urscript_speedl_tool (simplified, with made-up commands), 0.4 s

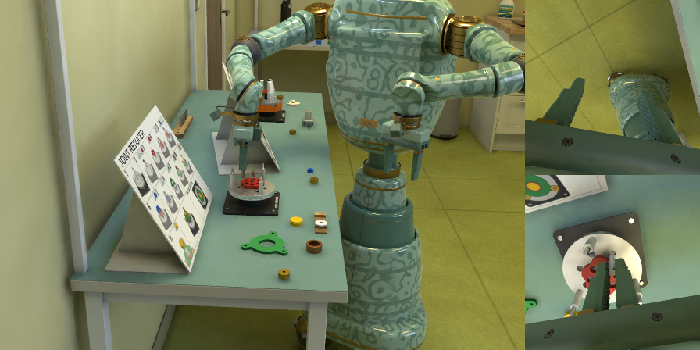R -43 612 1584, -4 100 1, 5 -1 100, 9. L 361 573 1456, 0 100 0, -73 0 68, 66. Base. Camera 1538, 1 37 93, 100 -2 0

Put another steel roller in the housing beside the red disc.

right: speedl(in_tool([-0.001, 0.001, 0.011, 0.00, 0.00, 0.00]), a=5)
right: rq_move(255)
left: speedl(in_tool([0.000, 0.000, 0.000, 0.00, 0.00, 0.00]), a=5)
left: rq_move(103)
set_base([0.000, 0.000, 0.000])
